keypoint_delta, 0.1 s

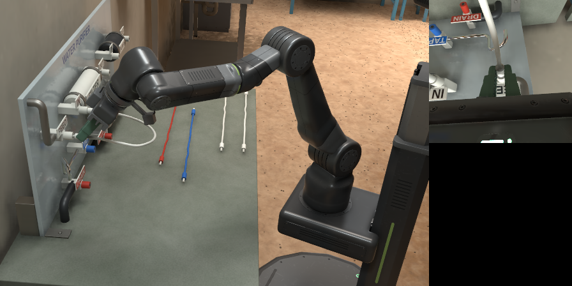R -275 625 1059, -63 77 5, -7 1 -100, 12. Base. Camera 890, 2 52 86, 100 -5 0

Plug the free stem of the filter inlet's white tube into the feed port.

R491503502492494486494493509
